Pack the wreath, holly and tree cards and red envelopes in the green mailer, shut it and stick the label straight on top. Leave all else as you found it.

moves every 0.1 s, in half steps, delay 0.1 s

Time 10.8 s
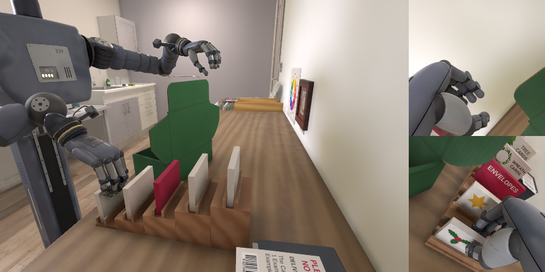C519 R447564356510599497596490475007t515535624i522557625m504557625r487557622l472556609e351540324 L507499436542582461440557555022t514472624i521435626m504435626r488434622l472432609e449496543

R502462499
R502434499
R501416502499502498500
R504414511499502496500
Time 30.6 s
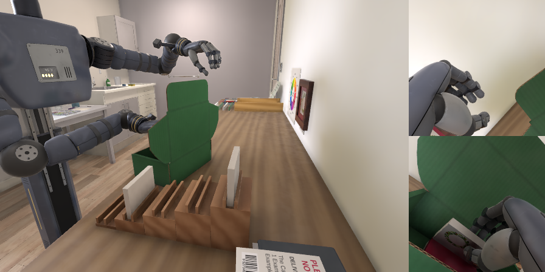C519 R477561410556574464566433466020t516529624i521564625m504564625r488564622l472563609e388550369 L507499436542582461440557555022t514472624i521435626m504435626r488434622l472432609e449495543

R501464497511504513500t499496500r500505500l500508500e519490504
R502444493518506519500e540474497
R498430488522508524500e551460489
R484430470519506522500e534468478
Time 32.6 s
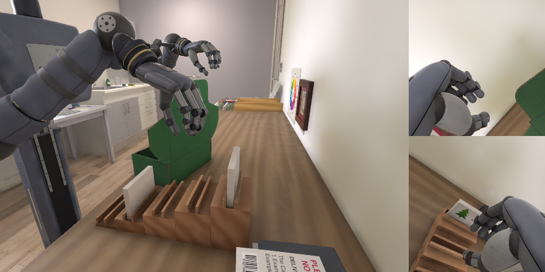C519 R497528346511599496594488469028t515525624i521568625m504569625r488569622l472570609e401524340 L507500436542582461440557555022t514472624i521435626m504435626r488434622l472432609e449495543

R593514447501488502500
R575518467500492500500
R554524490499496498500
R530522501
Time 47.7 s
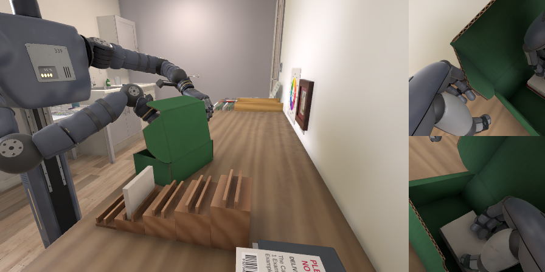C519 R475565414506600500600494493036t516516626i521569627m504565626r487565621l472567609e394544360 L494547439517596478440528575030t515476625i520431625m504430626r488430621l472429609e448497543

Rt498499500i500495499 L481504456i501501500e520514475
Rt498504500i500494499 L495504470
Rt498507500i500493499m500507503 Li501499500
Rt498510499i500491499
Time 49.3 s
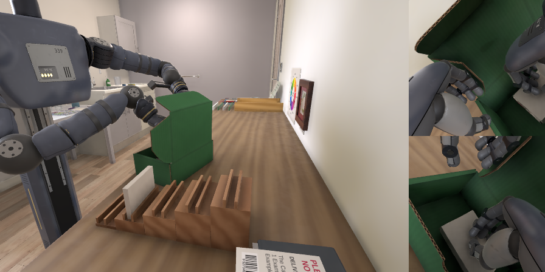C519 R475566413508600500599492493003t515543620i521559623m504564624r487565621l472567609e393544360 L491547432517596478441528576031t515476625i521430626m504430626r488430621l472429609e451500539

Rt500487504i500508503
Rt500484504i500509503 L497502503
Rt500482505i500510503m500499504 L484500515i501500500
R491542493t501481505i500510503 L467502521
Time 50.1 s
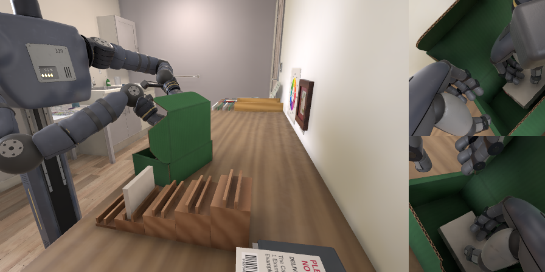C519 R474564412504600499600496492029t516522626i521570627m504563628r487565621l472567609e394543359 L480548435515596477445528579031t515476625i521431626m504430626r488430621l472429609e447499544

R465438447497508486500t500501499i500499499m500506498e482494453 L470538424508522503500t501490498i499505499m500503499
R444456427496512480500t500507499m500505498e451506433 L486544420514514508500t500496500i500504500m500504500r500502500l500503500e557540416
R432468413498512477500m500501498e424512425 L504548423522504513500t500493498i500504499m500503499r500501500
R433474404498512477500t500504499e411508421 L514546437527498513500t501484495i500509497m500505498
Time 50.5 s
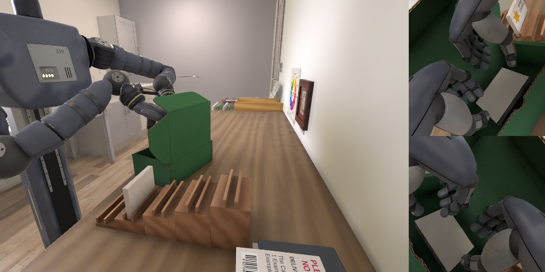C519 R466551400516599496598484486033t515521625i521570626m504569626r487570621l472572609e385544347 L474557420508598482455519587021t516470624i521435625m504434625r488434621l472433609e458507527

R439480399497512482500t500502499 L514540454521496511500t500498500i500502500m500501500
R449484397498508490500 L511538472514496508500t501493498i500504499m500503499
R459486396499506496500 L506536489t499510503i500496502m500499501
R481490400499504498500 L502536499502498499500
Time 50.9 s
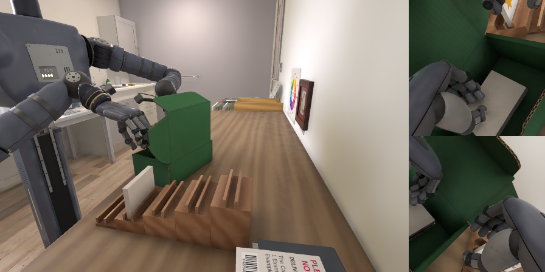C519 R455547377526596494594473480030t515524624i521570626m504569625r487570621l472572609e366542330 L477566412501600496452503588008t516461622i521440624m504437624r488435621l472433609e463510515

R507496412500504500500e456466448 L500540504t499511503i500495502
R538504425 L500546504t499512503
R569510439 Lt499514504i500493502m500498502
R577512461 Lt499515504
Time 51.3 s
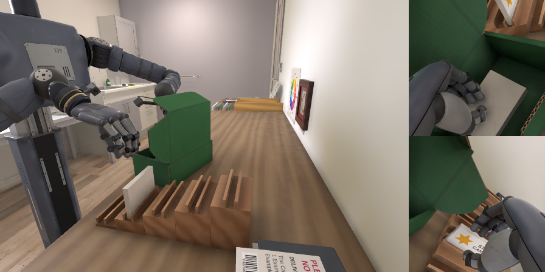C519 R457546360527596493593472478030t515524624i521570626m504569625r487570621l472572609e362536323 L477566411503600495452506588009t516462621i521440624m504437624r488435621l472433609e463511515

R568510493 L500548506t499517504i501491502
R551508521 Lt499518505i501491502m500497502
R537506541 Lt499519505i501490502m500496502
R515504544 Lt499521505
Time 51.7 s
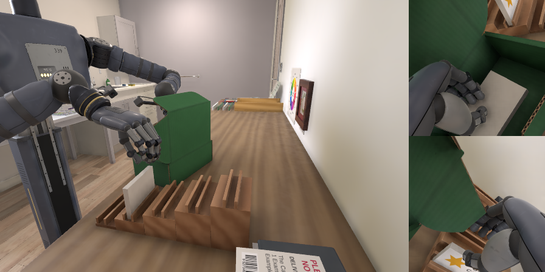C519 R469547360526596493594473478030t515524624i521570626m504569625r487570621l472572609e372537328 L477566411502600495452506588011t515463622i521437625m504438625r488435621l472433609e463511515

R487502533 Lt499522505m500495502
R468502523 Lt499524504i500496501
R461502526 L499550509t499525504
R464504535e489510504 Lt499526504i499503500
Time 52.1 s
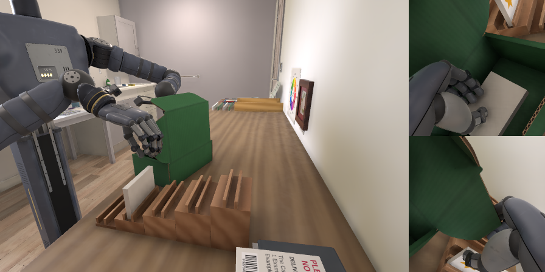C519 R464547367527596493593472478030t515524624i521570626m504569625r487570621l472572609e370540330 L477565410502600495452505588017t515465623i522430626m504435626r488435621l472433609e463511514

R474504544e502510512 Lt500526503i499504499
R485504551i500499499 Lt500527503i500505499m500498500
R495502558 Lt500527502
R509500561i501499499 Lt501518502m500501499
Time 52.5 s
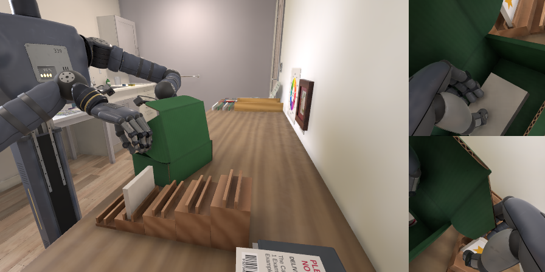C519 R458547376527596493593472477030t515524624i521569625m504569625r487570621l472572609e372543334 L477565410502600496452505588018t514467624i521435626m504433626r488435621l472433609e464511514

R519500561 Lt501502500i500503499m500504498
R527500554 Lt502492498i499507498m500506498
R532502543 Lt503482495i499512496m500507498
R529504525i500500501 Lt504476492i499517495m500507498
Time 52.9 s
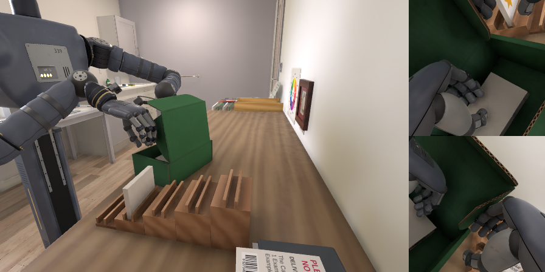C519 R461547388527596493593472477029t515524624i521568625m504569625r487570621l472572609e380545343 L477566410502600495452506588014t514465622i521434625m504438624r488435621l472433609e463511515

Lt502484493i500514496
R505500490t500491500i500511500m500510500r500509500l500509500 Lt498518506i501492504m500491504
R494498472t500487500i500517500m500514500r500513500l501510500 Li501490505m500488505
R495500476i500518499l501509500 Li500488505m500486505
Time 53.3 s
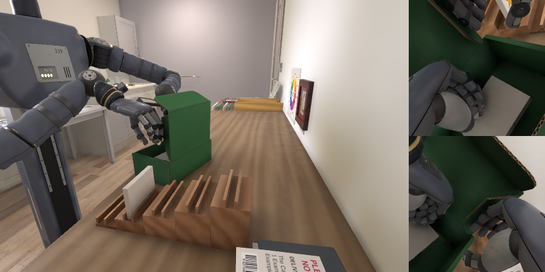C519 R462547389527596493593472478039t515520624i521574625m504575625r487575621l472577610e380544342 L477566410503600494452507587000t516455619i521444622m504443622r488435621l472433609e463512515

Ri500513499l500505499 Lt499519505i500486505m500487505
R507504497 Lt499521506i501485505m500489505
R508504499i501504500 L506504500500500500500t499523506i501484505m499489505
Ri501502500l500501500 Lt499524505i501483504
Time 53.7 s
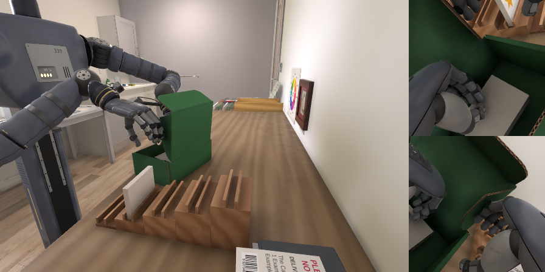C519 R461546387527596493593472478058t515512624i521588625m504583625r487583621l473584609e379544341 L477566411503600494452507588008t516461622i521440625m504435625r488435621l472433609e463511515

Ri501500500 Lt499521503i500493501m499496502
Ri501498500 Li500506498m500505498
Ri500498500 Lt500511501i500509498m501508497
Ri500497501 Lt500506500
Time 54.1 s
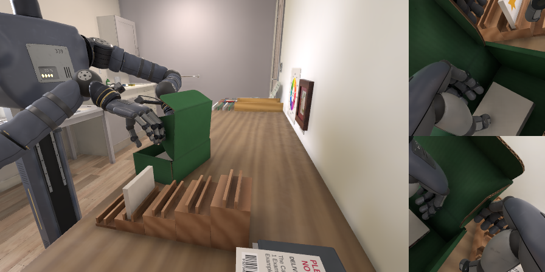C519 R462547386527596493593473478058t515511624i521587625m504583625r487583621l472585609e379544341 L478564410503600494452507588032t515478626i521431627m504431627r488435621l472433609e463511515

Ri500497501 Lt500504500m500503499
L494530511503500503500t500503501
Ri500498500 L483550522506500504500t500501501
R501498497i500498500 L482554524508500503500t501501501
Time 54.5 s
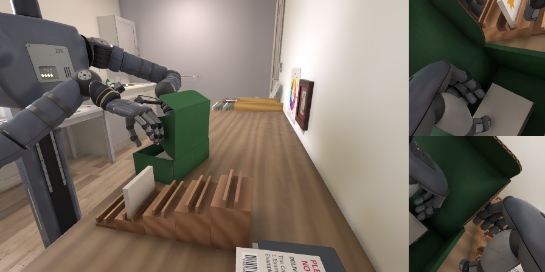C519 R462546387527596493593472478057t515511624i521583626m504583625r487583621l472585609e379544341 L477565410502600495452506588025t514475625i521435626m504436626r488435621l472433609e463511515

R502494493
R497492471 L496536512t504510503i499501500
R487492445502498499500 L494516513t505514503i499499500m500498500r500497500l500498500
R484488436503496497500 L493484520500500500500t506525502i499490499m500489500r500489500l500489500
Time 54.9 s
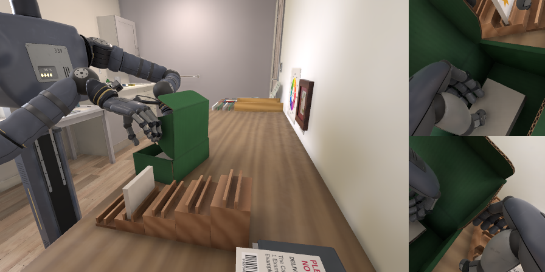C519 R460545383527596493594472478056t515511624i521582626m504583625r487583621l472585609e375543337 L475565412502600497453504588017t512467623i521434626m504436625r488435621l472433609e463511516

R490480442502492495500i500501500 L493450531495500498500t506535500i500480499m500483500r500487501l500483500
R503474458503486490500 L498432555484504493500t502521499i500485500m500486500r500487500
R513470473505482485500 L500442588477508490500t498502499i500494500r500492500
R521470483505480485500 L510454610473508487500t497492500
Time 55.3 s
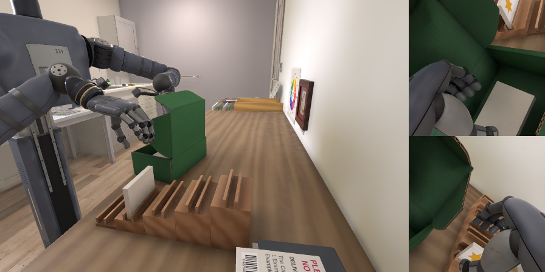C519 R460540371533595498593468485056t515511624i521582626m504583625r487583621l472585609e367539327 L475555421504599491455510588065t518498624i521417625m504419626r488420622l472416609e456504532

R527468485505480485500 L523456615476506488500t498492500r500498500
R529472491506484487500 L539460611484506493500
R529478497504486488500 L555462603
R532484505503490492500 L570464587496500500500
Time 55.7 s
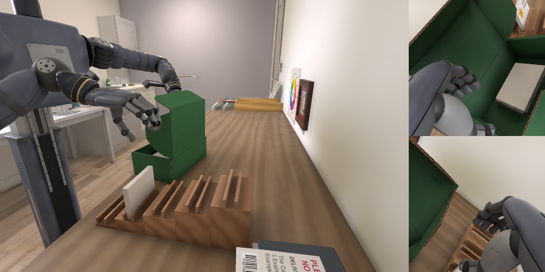C519 R466533370542591507591459496056t515511624i521582626m504583625r487583621l472585609e365536324 L481546445511596476460526588057t515489624i521417625m504418626r488417622l472416609e439488552

R531490514502494495500e526494505 L576466569494500500500
R529494521 L583468530489502500500l500499500
R527496520 L587470488483504500500
R518500512 L586474450479506502500e561530453
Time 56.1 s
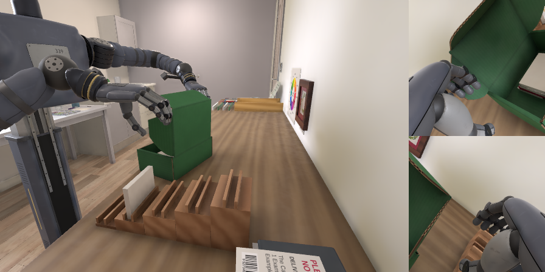C519 R472531373544589509590456499056t515511624i521582626m504583625r487583621l472585609e371535326 L498538455511595470461532586056t515489624i521418625m504418626r488417622l472415609e439488552

L578478429479506502500e567532442
L551480420483504500500l500501500
L518488420
L497492432496500500500
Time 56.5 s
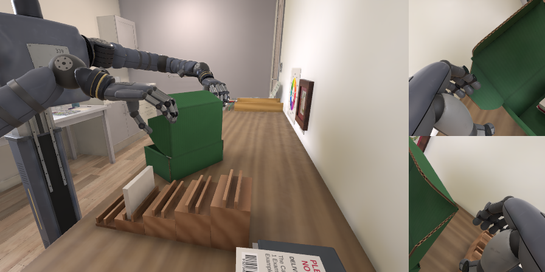C519 R474531374544589509590456499056t515511624i521582626m504583625r487583621l472585609e372535326 L512534440508590457463543582056t515489624i521418625m504418626r488417622l472415609e451493541

L490496446
L491498467
hold
L499500498
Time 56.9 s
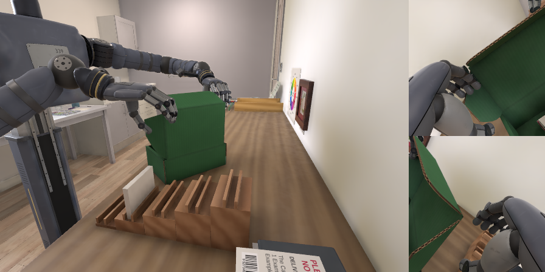C519 R474531374544589509590456499056t515511624i521582626m504583625r487583621l472585609e372535326 L510533430508589456463544582056t515489624i521418625m504418626r488417622l472416609e455494537

hold
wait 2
L498500501
L496498501
L493496503
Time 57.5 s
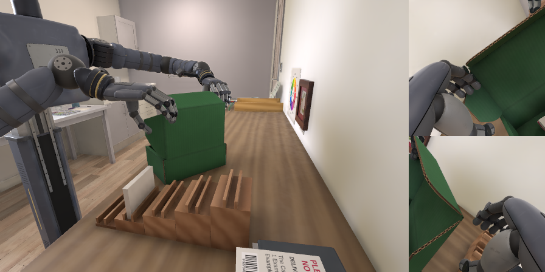C519 R474531374544589509590456499056t515511624i521582626m504583625r487583621l472585609e372535326 L510533430508589456463544582056t515489624i521418625m504418626r488417622l472416609e455494537

hold
hold
L498500501
hold
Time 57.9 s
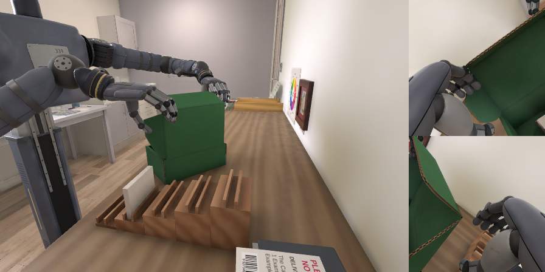C519 R474531374544589509590456499056t515511624i521582626m504583625r487583621l472585609e372535326 L509532431509589456463544582056t515489624i521418625m504418626r488417622l472416609e454493538

hold
R499500498 L499500503i500501500m500501500r500501500l500501500
R501498487500496500500 L494500517t500491500i500509500m500510500r500509500l500510500
R504494473500492500500 L487504533t500488500i500512500m500512500r500512500l500512500
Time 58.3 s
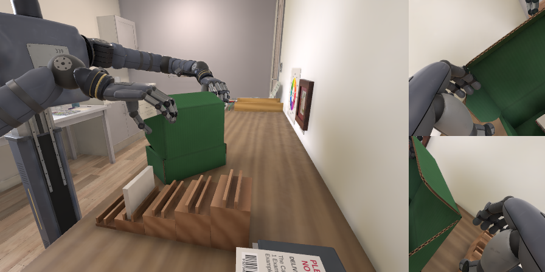C519 R474531373544589510590456500056t515511624i521582626m504583625r487583621l472585609e372535326 L509532432508589456463544582051t515487625i521420625m504421626r488420622l472419609e453493539

R504492462500488500500 L473512541504498500500t500489500i500512500m500513500r500512500l500512500
R504494460500486500500 L457522538509496501500t500491500i500505500m500506500r500505500l500505500
R503494463500488500500 L444536522515492501500t500497500i500505500m500504500r500504500l500503500
R503494469500490500500 L436546501519490504500t500497500r500503500e493480509
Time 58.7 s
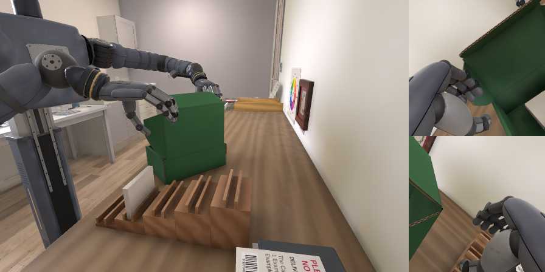C519 R475529365543589513589456508056t515511624i521582626m504583625r487583621l472585609e368529319 L500537440510592462460539583028t515475625i521432625m504433626r488431622l472430609e447491546

R503496480 L432552490521490505500t500496499i500504499m500502499e501490502
L428552487522490502500t499498500i500501500m500500499e504510494
L437552488520490501500
L454548492515492501500m500499500
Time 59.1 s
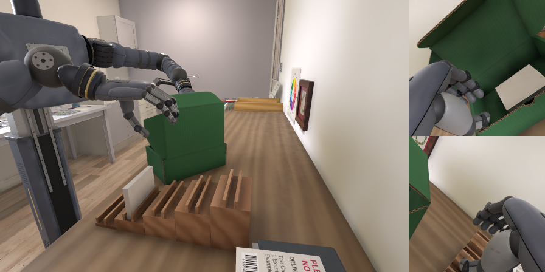C519 R475529362543589515589456510056t515511624i521582626m504583625r487583621l472585609e367527318 L486549438510597477454525585024t515473624i521434625m504434625r488433622l472431609e448491545

L470544494510494503500
L483542496505498502500
L492540497
R500500500 L499540498502500499500
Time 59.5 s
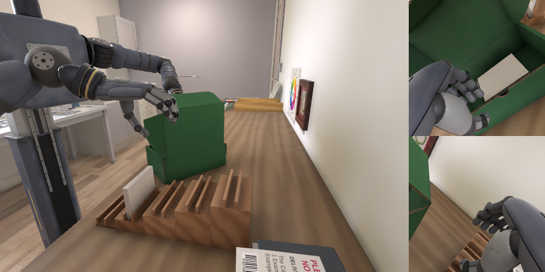C519 R475529363543589514589456510056t515511624i521582626m504583625r487583621l472585609e367528318 L481558437509598482451520585024t515473625i521434625m504434625r488433622l472431609e449496543

L502538499
L502536499
L499526498
hold
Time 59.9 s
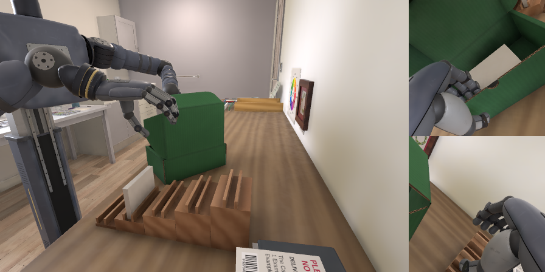C519 R475529363543589514589456510056t515511624i521582626m504583625r487583621l472585609e367528318 L482566437510598483451520585024t515473625i521434625m504434625r488433622l472431609e450499541

L500502500
hold
hold
L502498499500498500500t500494500i500505500m500504501r500505500l500505500
L503498497
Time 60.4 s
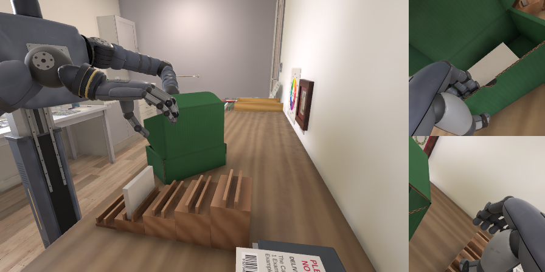C519 R475529363543589514589456510056t515511624i521582626m504583625r487583621l472585609e367528318 L482566437510598483451520585022t515471625i521435626m504434625r488435622l472432609e450499541

L502498495t500494500i500506500m500505500r500506500l500505500
L505496496t500495500i500501500m500506500r500505500l500505500
L505496496499498498500t500495500m500506500r500505500l500505500
L503498497t500495500m500506500r500506500l500505500
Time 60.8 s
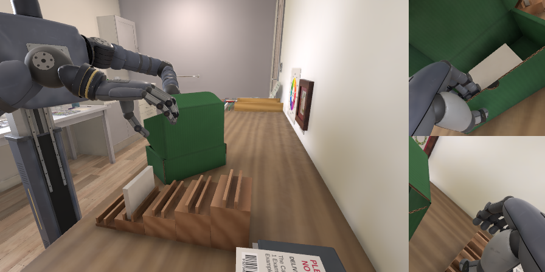C519 R475529363543589514589456510056t515511624i521582626m504583625r487583621l472585609e367528318 L483565436511598482450520584009t515464625i521439626m504442626r488442622l472439609e450500540

L503498497t500495500m500506500r500506500l500505500
L503498497t500495500m500506500r500506500l500505500
L503500497500498500500t501494498i500504499m500502499r500503499l500504500
L499500498t502482492i500510497m501503497r500503498
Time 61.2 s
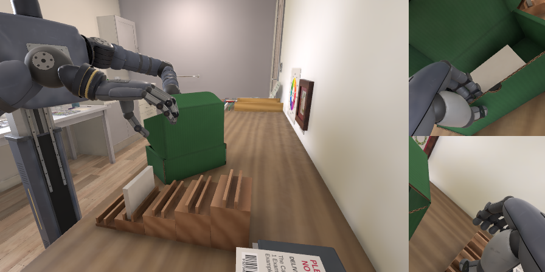C519 R475529363543589514589456510056t515511624i521582626m504583625r487583621l472585609e367528318 L483565435511598482450521584004t515461625i521439625m504447626r487447622l472445609e451500540

L492502497500492500500t504471485i500515494m501506495
L486500491500484500500t504471485i499513495m501508495r501505498l501502499
L480498486500480500500t503474487i499514494m500509495
L478498487500480500500t502475488
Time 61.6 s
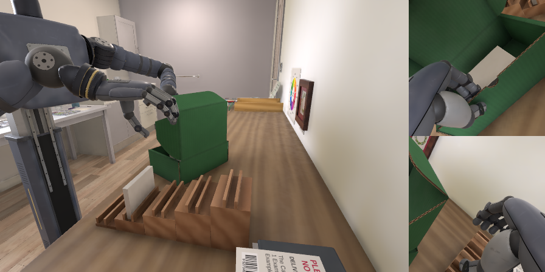C519 R475529363543589514589456510056t515511624i521582626m504583625r487583621l472585609e367528318 L481565434512598484442520579000t516457623i520443624m504446625r488449621l473447609e451504539

L478498487500478500500m500509496
L480498486500478500500t502475487e508522482
L480498486500478500500e510522477
L480498486500478500500
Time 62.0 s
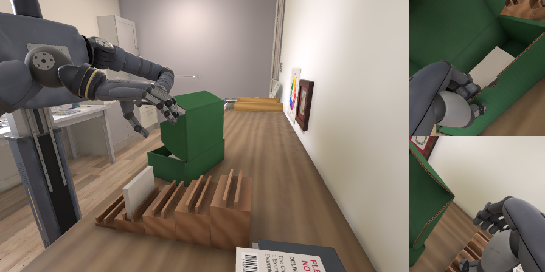C519 R475529363543589514589456510056t515511624i521582626m504583625r487583621l472585609e367528318 L477565431515598486430520568000t516457623i521443624m503447625r488449621l473447608e452509535

L478498487500478500500
L478500487500478500500
L477500485500480500500
L478500487500480500500
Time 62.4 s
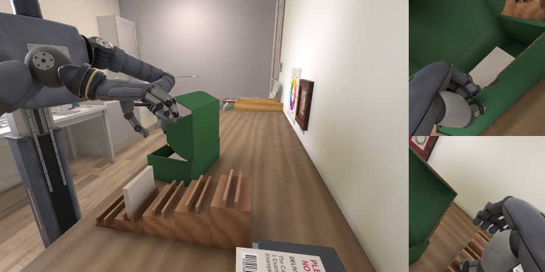C519 R475529363543589514589456510056t515511624i521582626m504583625r487583621l472585609e367528318 L472565428517598488420520556000t516457623i521443624m503447625r488449621l473447608e453516529

L480498488500480500500
L483500489500482500500t501476488i499515494
L491500493
hold
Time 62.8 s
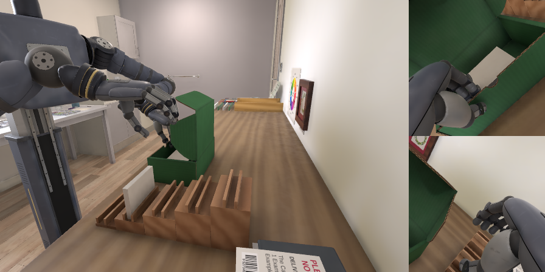C519 R475529362543589514589456510056t515511624i521582626m504583625r487583621l472585609e367528318 L469565426518598490414521546000t516457623i520443624m503447625r488449621l473447608e454521523

hold
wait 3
L498498501500498500500
hold
L500498500
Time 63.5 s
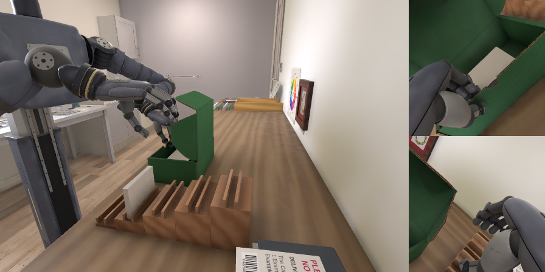C519 R475529363543589514589456510056t515511624i521582626m504583625r487583621l472585609e367528318 L469565426518598490413520546000t516457623i520443624m503447625r488449621l473447608e454521522

L500498500
hold
Lt500482492i500512495m501506497r500502499
Lt500494498i500504499m500502499r500501500
Lt500501500i500499500m500499500r500499500l500499500
L500498500t500502500i500498500m500498500r500498500l500498500
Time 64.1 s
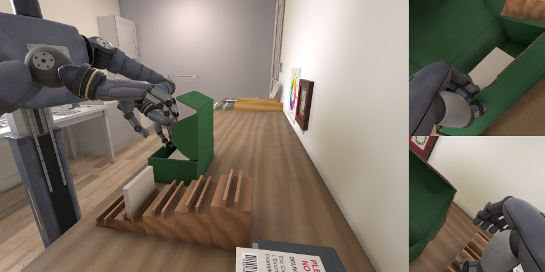C519 R475529363543589514589456510056t515511624i521582626m504583625r487583621l472585609e367528318 L469565426518598490413520546000t516459624i520442625m503446625r488449621l473447608e454521522

Lt500502500i500497500m500497500r500496500l500496500
Lt500503500i500496500m500496500r500495500l500495500
L500500500t500514500i500488500m500487500r500486500l499488501
Lt500522500i501480500m500480500r500477500l499483501
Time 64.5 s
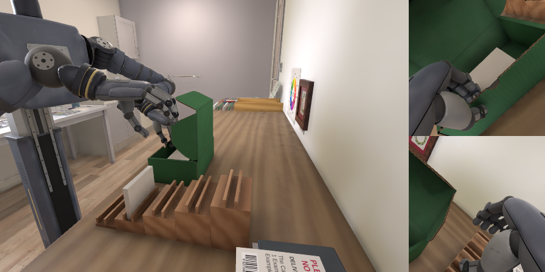C519 R475529363543589514589456510056t515511624i521582626m504583625r487583621l472585609e367528318 L469564426518598490413521546012t516465624i520436625m503439625r488441621l473440609e454521522

Lt500524500i501479500r500481501l499478501
Li501488500m501486500r500487500
Li500497500r500492500l500490499
hold
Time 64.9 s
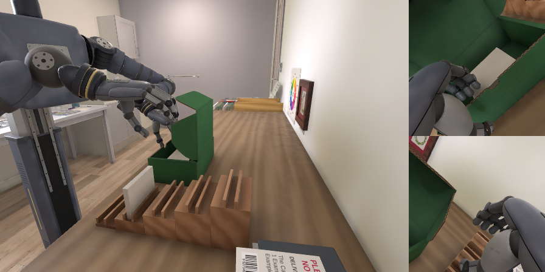C519 R475529363543589514589456510056t515511624i521582626m504583625r487583621l472585609e367528318 L469565426518598490413521546055t515488624i521417625m504419625r488420622l472418610e454521522

hold
Ll500499500
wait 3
L502500499
L502496499
L502480499
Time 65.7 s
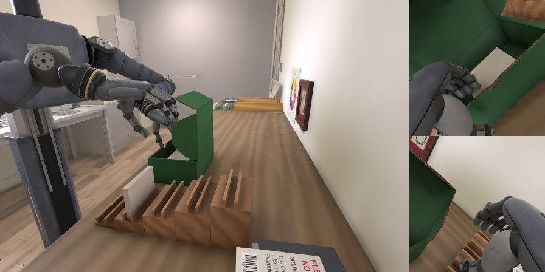C519 R475529363543589514589456510056t515511624i521582626m504583625r487583621l472585609e367528318 L469565426518598490413520546056t515489624i521418625m504418625r488417622l472415609e454521522

L501462502
L502444506500502500500e514470503
L506436515500504500500e515456516
L517448538502510499500e497444553
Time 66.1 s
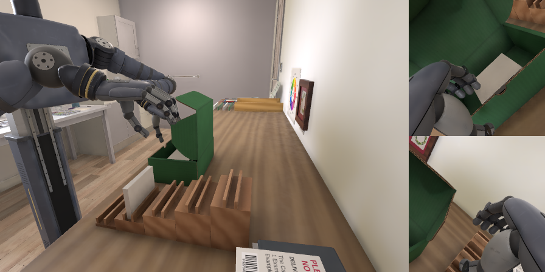C519 R475529363543589515589456510056t515511624i521582626m504583625r487583621l472585609e367528318 L469555427518598490414521546056t515489624i521418625m504418625r488417622l472415609e457515524

L525466565503518501500
L533478590501522502500
L539482605501526502500
L545482605499528503500
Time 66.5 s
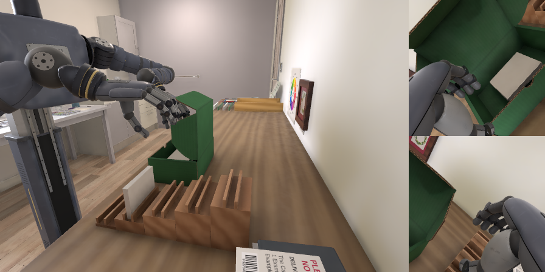C519 R475529363543589515589456510056t515511624i521582626m504583625r487583621l472585609e367528318 L475548442516598489421519558056t515489624i521418625m504418625r488417622l472415609e445497546

R500500500 L553478593496526501500
R511502506500496500500 L568470564490520495500
R525504514500492500500 L583460532481514490500
R534504521500490500500 L593456502474510489500
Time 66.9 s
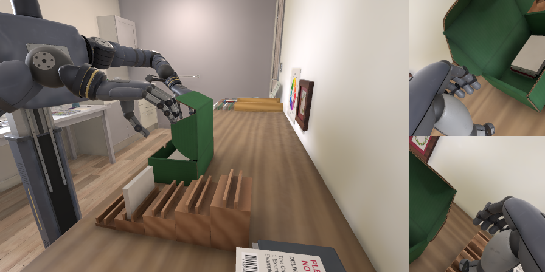C519 R476529364543589515589456512056t515511624i521582626m504583625r487583621l472585609e370527319 L488543459515597482432524570056t515489624i521418625m504418625r488417622l472415609e433484557

R537504524500488500500 L597454484473506487500
R540504525502486499500 L582460468476504488500
R539504523502488499500 L561468457482502492500
R537504524500488500500 L535478446490500495500
